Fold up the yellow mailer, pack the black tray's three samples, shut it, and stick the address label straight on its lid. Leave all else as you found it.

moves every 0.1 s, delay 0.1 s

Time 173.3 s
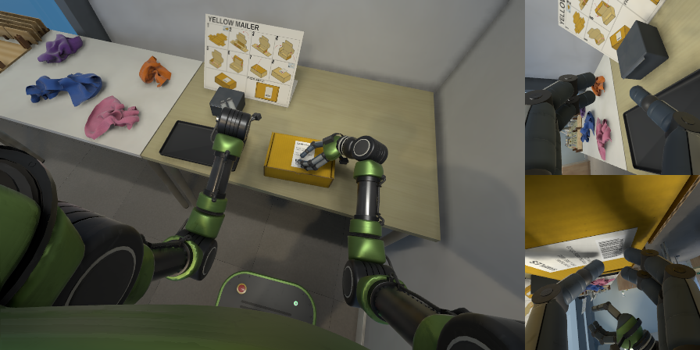C561 R535675371427568505484489402027t500479646i512526649m488519647e559649266 L470653405474534590525593472044t500531646i512470647m488470647e454652285

R536468485i500503499
R550474478i500496499 Lm500498500
R558479475i500494500
R562482473
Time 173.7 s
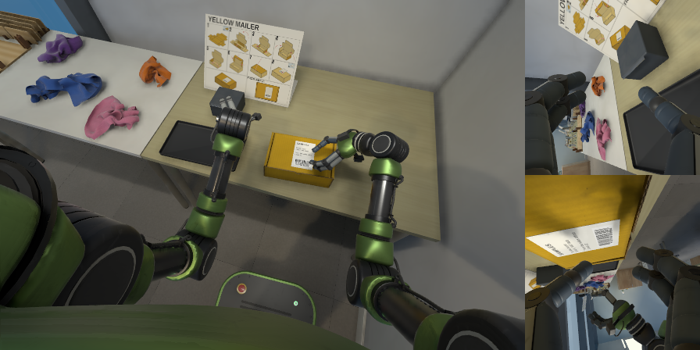C561 R546666367427568505483490402046t500469646i512533647m488530646e561649266 L470653405474534590525593472059t500539645i512462647m488462647e454652285

R563484473 L500500499
R560484474
R554486477
R538490483
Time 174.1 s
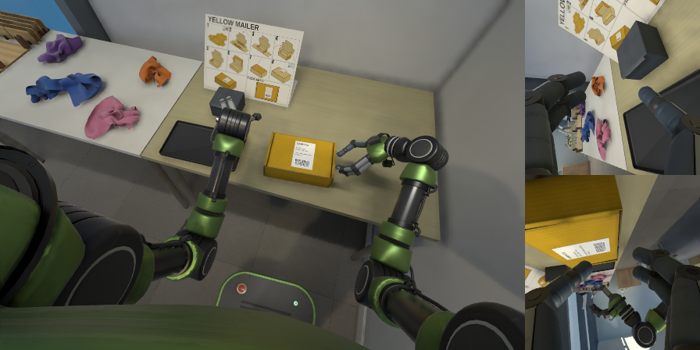C561 R565661359427568505483490402045t500468646i512531647m488530646e566649264 L470653405474534590525593472059t500539645i512462647m488462647e454652285

hold
hold
hold
hold
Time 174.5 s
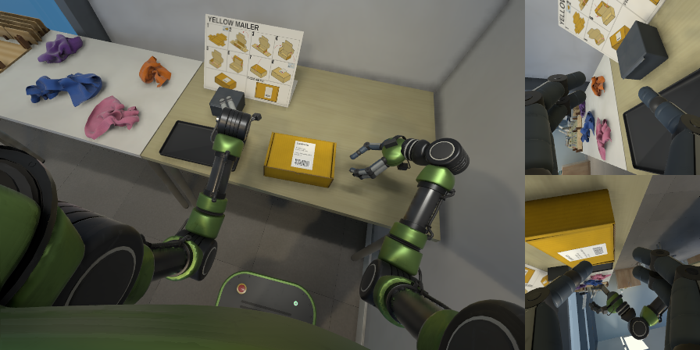C561 R572660355427568505483489402045t500468646i512530647m488530646e569649265 L470653405474534590525593472059t500539645i512462647m488462647e454652285

hold
hold
hold
hold
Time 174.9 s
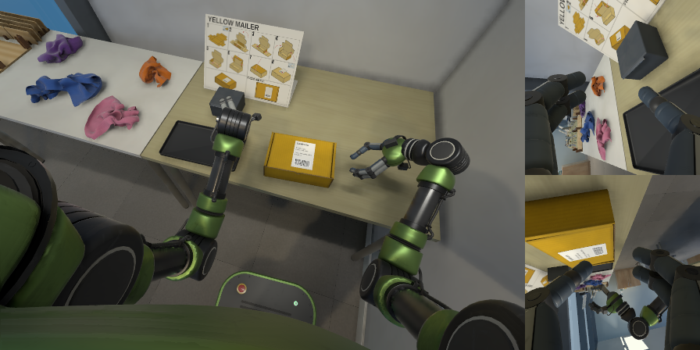C561 R572660355427568505484489402045t500468646i512530647m488530646e569649265 L470653405474534590525593472059t500539645i512462647m488462647e454652284

hold
hold
hold
hold
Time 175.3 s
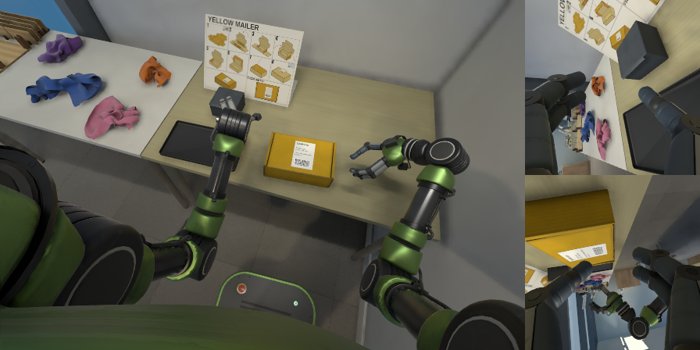C561 R572660355427568505484489402045t500468646i512530647m488530646e569649265 L470653405474534590525593472059t500539645i512462647m488462647e454652284

done
